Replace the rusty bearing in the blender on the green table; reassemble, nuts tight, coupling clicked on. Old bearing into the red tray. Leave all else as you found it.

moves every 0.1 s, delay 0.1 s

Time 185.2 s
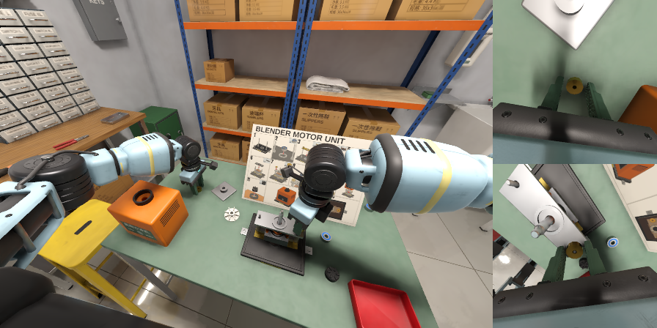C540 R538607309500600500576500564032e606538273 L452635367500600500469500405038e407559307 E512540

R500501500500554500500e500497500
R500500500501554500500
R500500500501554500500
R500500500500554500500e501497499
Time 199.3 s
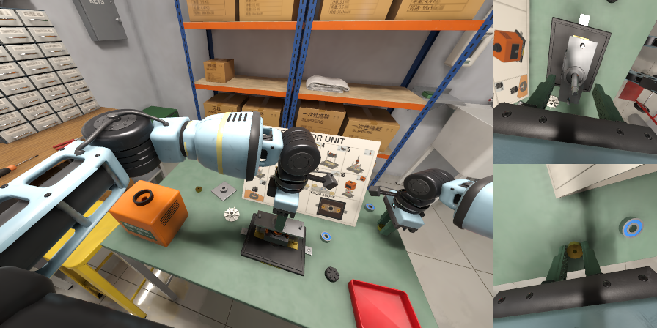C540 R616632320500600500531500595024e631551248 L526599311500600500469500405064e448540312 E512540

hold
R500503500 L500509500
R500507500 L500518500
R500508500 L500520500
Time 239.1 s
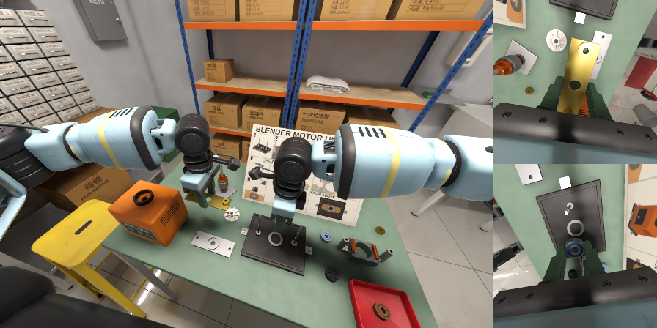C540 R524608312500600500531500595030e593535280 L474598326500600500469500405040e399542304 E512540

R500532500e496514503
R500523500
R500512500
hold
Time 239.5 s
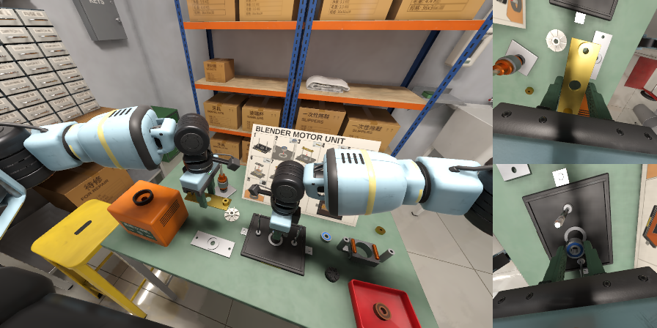C540 R524622312500600500531500595030e591542281 L474598325500600500469500405040e399542304 E512540

hold
hold
hold
R500504500498500500500
R500509500496500501500
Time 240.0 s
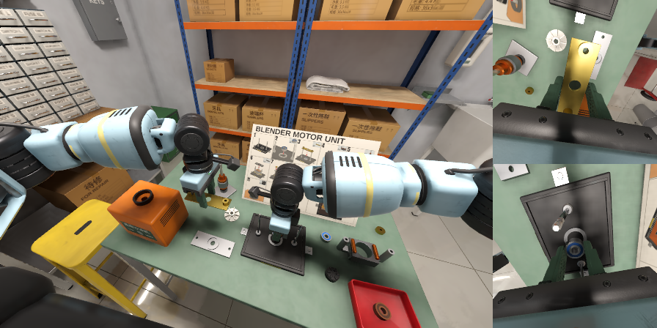C540 R524623312500600499531501595030e591543282 L474598326500600500469500405040e399542304 E512540

R500513500495500502500
R500513500495500502500
R500510500
R500507500
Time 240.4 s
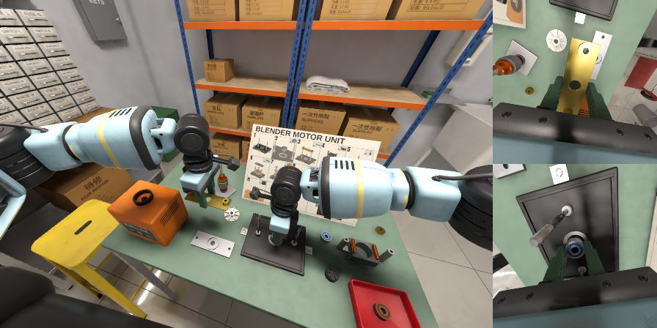C540 R524628312497600492531508595030e590547282 L474598325500600500469500405040e399542304 E512540

R500504500500500500500
R500503500
R500502501
R501501502
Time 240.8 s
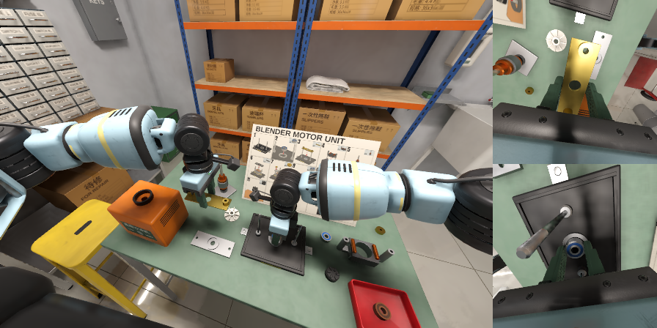C540 R524630312497600492531508595030e590549282 L474598326500600500469500405040e399542304 E512540

R501501501503500499500
R500501500505500498500
R500502500505500498500
R500503499505500499500
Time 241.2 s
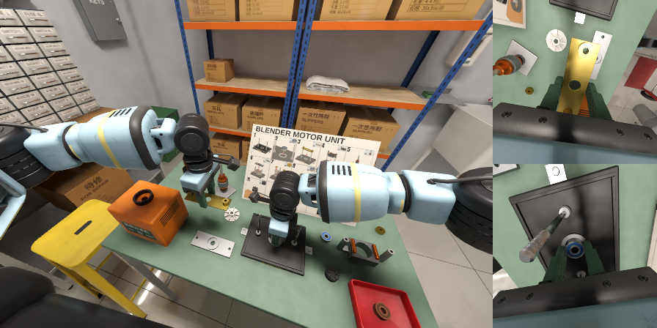C540 R524631313499600497531503595030e590549282 L474598326500600500469500405040e399542304 E512540

hold
hold
hold
R500500500500500500516
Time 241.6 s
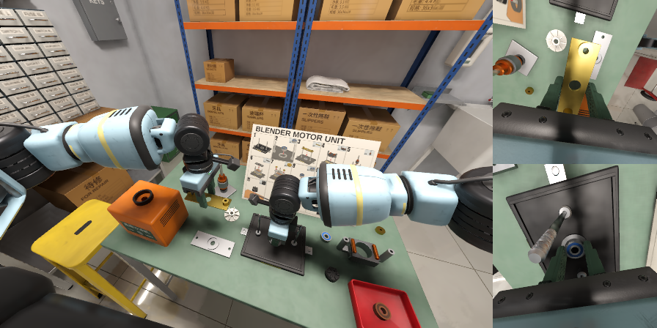C540 R524631312500600500531500595030e590548282 L474598326500600500469500405040e399542304 E512540

hold
hold
hold
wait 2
R500493500e498492501
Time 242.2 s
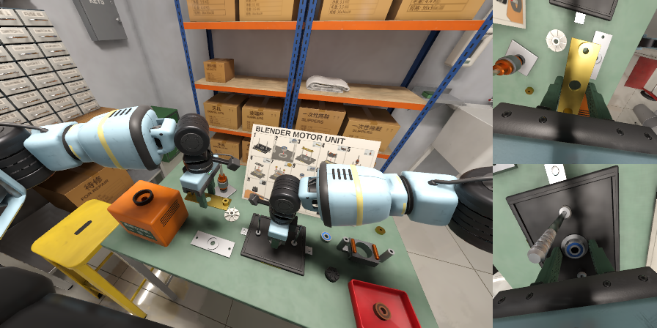C540 R524631312500600500531500595046e590548282 L474598325500600500469500405040e399542304 E512540

R500481500
R500467499 L500493500
R500456499 L500482500
R500448500 L508476499
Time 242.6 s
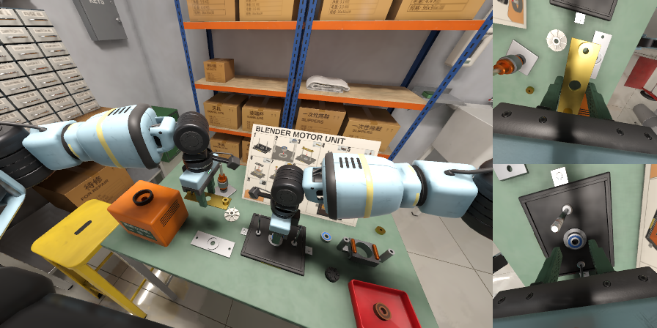C540 R524621312500600501531500595046e591543281 L474596326500600500469500405040e399542304 E512540

R500446499e503470495 L520479497
R507453498499500499504e506472493 L533487496
R519464497e517479488 L545496495
R532480495500500500505e527489484 L550504494
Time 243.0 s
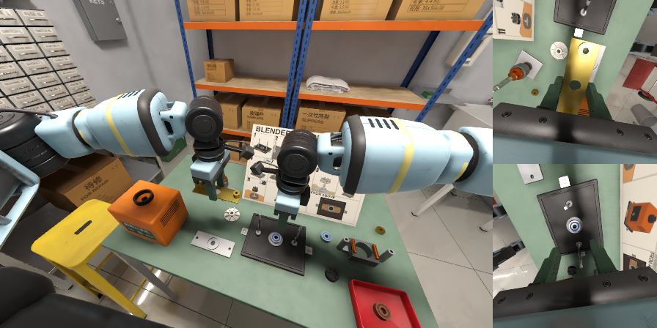C540 R527599312500600500531500595050e594531279 L484589324500600500469500405040e406538307 E512540

R545495494e537498478 L552508493e547501512
R551507492499500500505e541505475 L551511493e548503509
R551514492e539509474 L550512494e548505506
R550519492500500500504e536511473 L548515494e546506503
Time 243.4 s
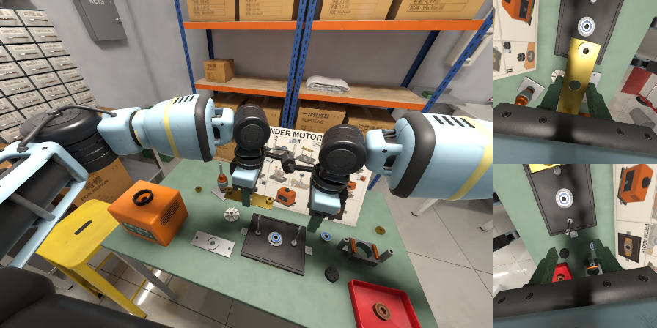C540 R546598309500600500531500595060e608529270 L507593321500600499469499405040e427538312 E512540

R549520492e533512471 L545514494e544506500
R549521493500500500505e530513471 L538512495501500500500e537506498
R549523493e527513472 L528509496e528505497
R547523493500500500505e524513471 L517505498
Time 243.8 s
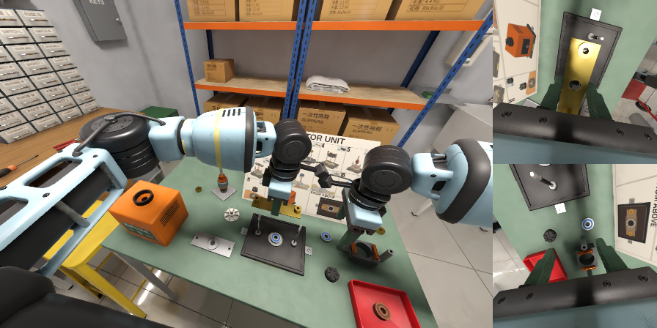C540 R568607306500600500531500595069e623534257 L525599318500600500469500405040e446541313 E512540

R545523493e520513473 L507501499
R538521494e515511478
R527514496
R517509498
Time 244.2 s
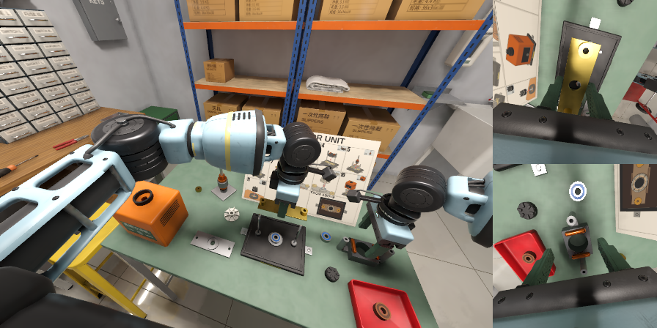C540 R586616303500600500530500595074e632540245 L528600318500600500469500405040e450542312 E512540

R507504499
R501501500500500500503
hold
hold
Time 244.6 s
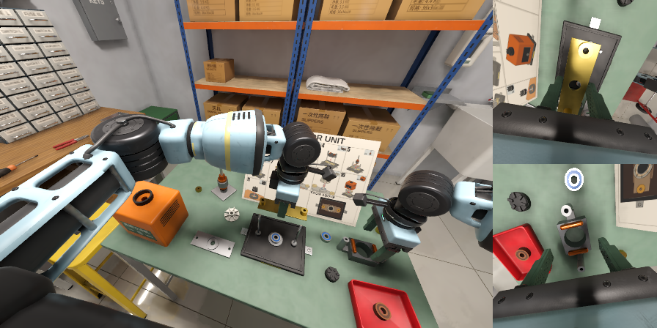C540 R589618302500600500530500595077e634541243 L528600318500600500469500405040e451542312 E512540

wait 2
R500510500 L497501490
R500520500 L494503481
R500525500 L494506484
R500524501 L497508491
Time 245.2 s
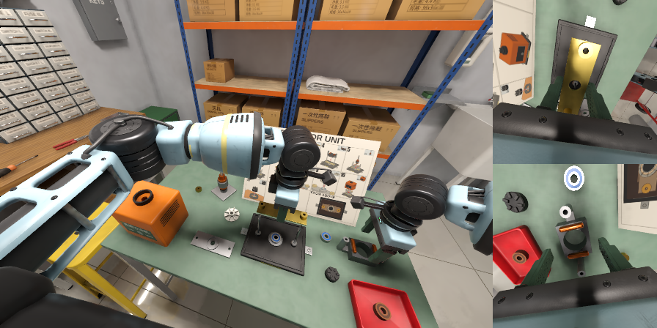C540 R589623302500600500530500595077e633543244 L527601314500600500469500405040e449543312 E512540

R501523501 L499508496
R500520500e497505505 L500506499
R500514500 L500503500
R500508500 L500501500
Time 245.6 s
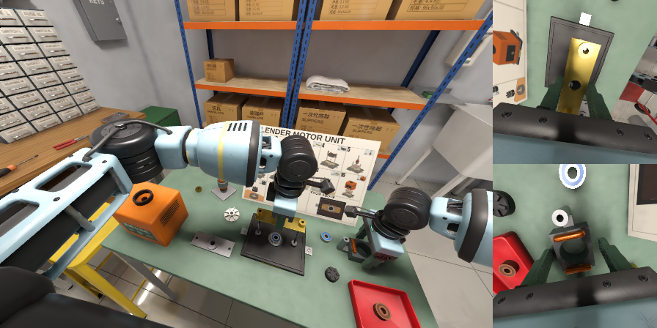C540 R589634303500600500530500595077e632547246 L526604311500600500469500405040e448545312 E512540

hold
hold
R500500500500500500460
R500500500500500500460
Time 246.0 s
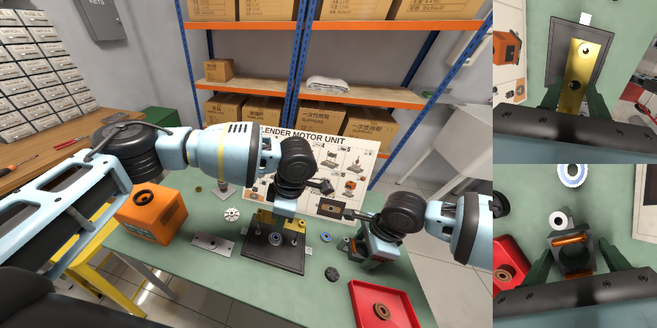C540 R589635303500600500530500595077e632548246 L526604311500600500469500405040e448545312 E512540

R500500500500500500460
R500500501500500500460
R500500501500500500490
R500500501500500500490
R500500500500500500490
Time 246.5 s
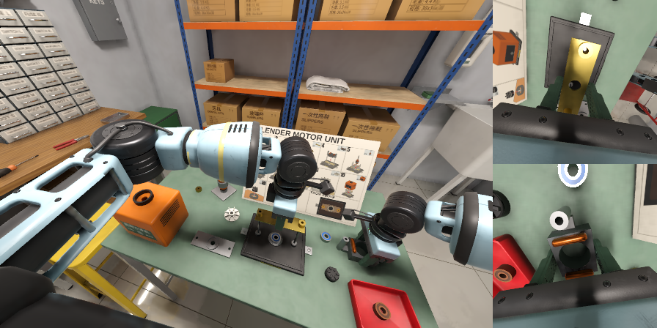C540 R589635302500600500530500595058e632548246 L526604311500600500469500405040e448545312 E512540

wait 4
L500508500
L500518500
L499523500
L499522500e500509500
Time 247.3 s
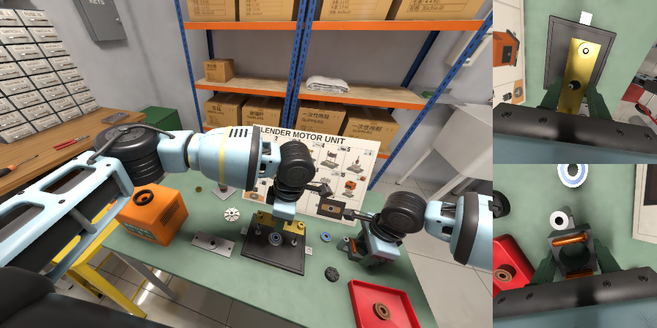C540 R589635302500600500530500595058e632548246 L526608311500600500469500405040e448547312 E512540

L500523500e501509500
L500523500e502511499
L500524500
L500523500
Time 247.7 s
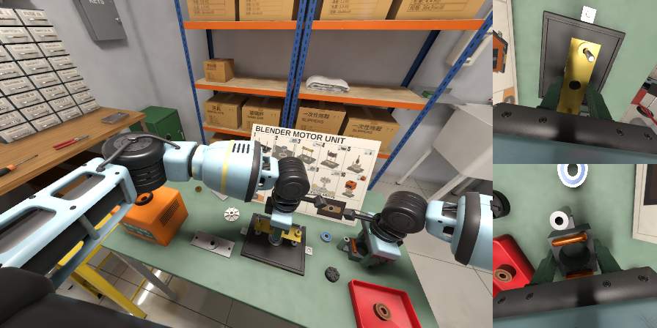C540 R589635302500600500530500595058e632548246 L526619311500600500469500405040e449552312 E512540

L499520500
L499514500
L500509500
L500507501
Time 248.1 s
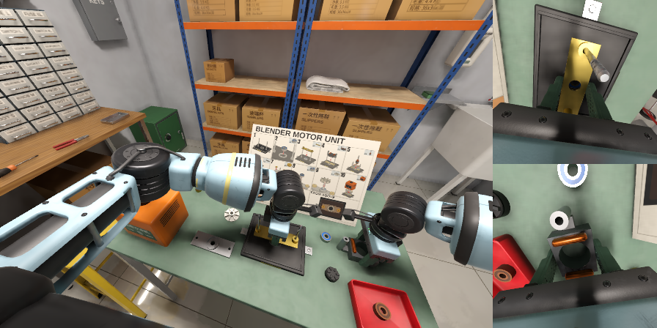C540 R589635302500600500530500595058e632548246 L526627311500600500469500405040e449557312 E512540

hold
hold
L500502500500500500518
R500498501 L500501500
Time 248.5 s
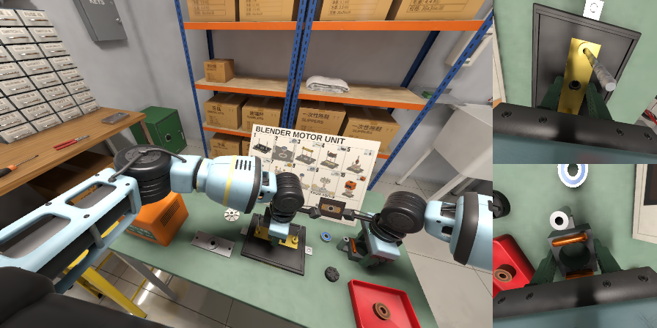C540 R589635303500600500530500595058e632548247 L526629312501600500469500405040e450558312 E512540

R500489500
R499476501 L500497500
R494462502 L499486499
R488453503 L499474499
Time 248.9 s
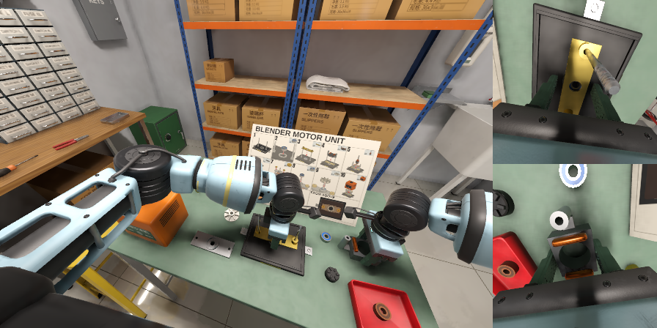C540 R589631302500600500530500595058e632546245 L526629311501600500469500405058e449558311 E512540

R478453505e493479507 L500461500e497476503
R470458507e488479516 L500451500e497471502
R464464509e483482522 L500447501e497471501
R460469510e481485526 L497449502500500500495e496473500
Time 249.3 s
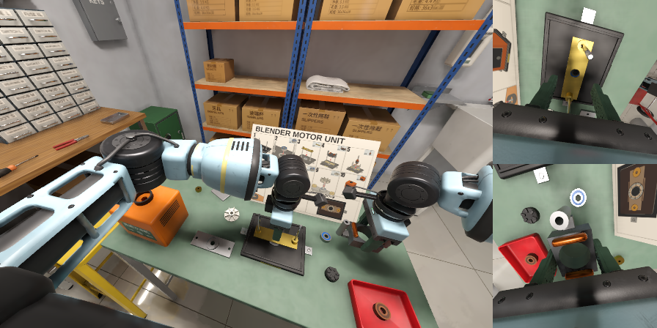C540 R580612305500600500530500595058e630538248 L526613312501600500469500405058e448549312 E512540

R457474510e476486529 L489455512e488476500
R456478511e473487528 L479464523500500500496
R454481512501500499500e469489529 L471475532
R453484512e466491529 L466485538499500500496
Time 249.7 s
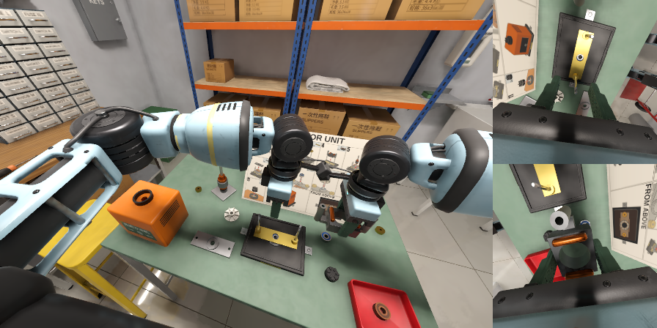C540 R562601309500600500530500595058e620532260 L521593317501600501469501405049e443538313 E512540

R452486512e465493527 L464491540
R453490511e464496525 L464497539500500500496
R454493511e462496523 L465497540
R458498510e463498520 L464500540500500500495
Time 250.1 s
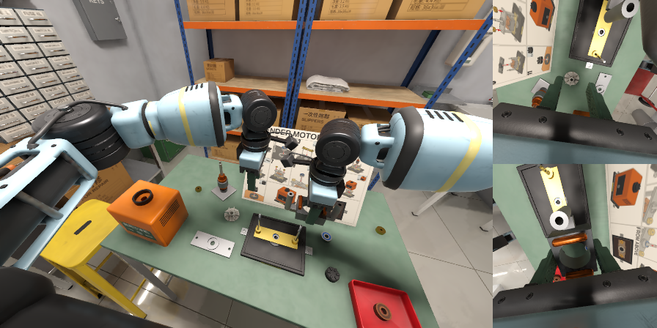C540 R541596314501600500531500595058e605529272 L506588334501600500469500405041e431537312 E512540

R468503508e471502515 L464503541
R481506505e482503509 L464505540500500500496
R492503502 L466504538
L469504536
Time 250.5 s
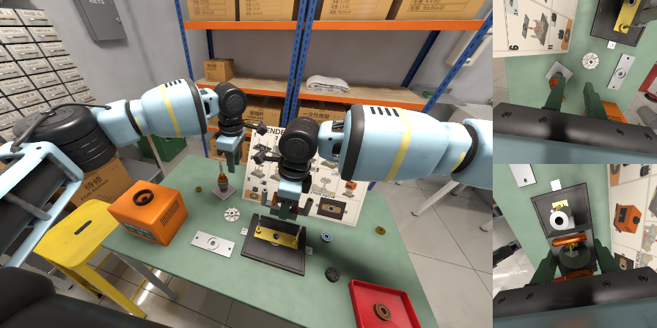C540 R526598318500600500531500595058e592530279 L489589355501600499469499405032e424539312 E512540

L475504528
L482503519
L491501509
hold
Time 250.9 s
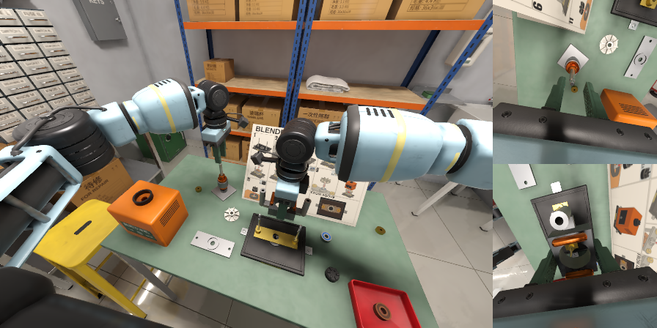C540 R526598318500600500531500595058e592530279 L479591365501600499469499405032e423540312 E512540

L500500500
hold
R500499498 L500502500
R497502491 L500510500
R495505484499501500500 L500519499501500501500
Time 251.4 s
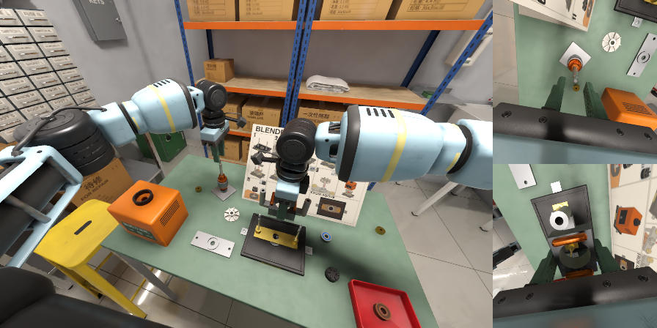C540 R526598318500600500531500595058e592530279 L479591366501600500469500405032e423540312 E512540

R496507485 L500524499
R498507492 L500525500e500508500
R499506497 L500523500
R499504499 L500519500
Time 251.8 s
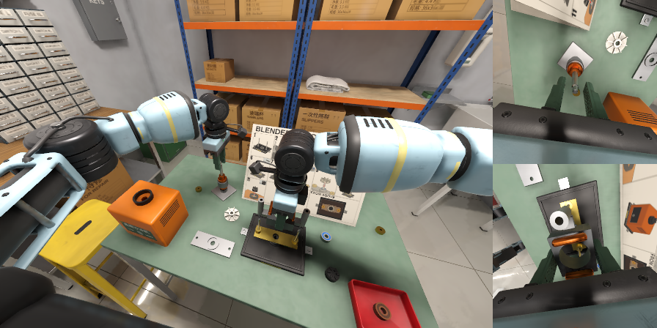C540 R524602313500600500531500595058e592532280 L479602366500600500469500405032e423545312 E512540

R500502500 L500514499
L500508500
L499504500
hold
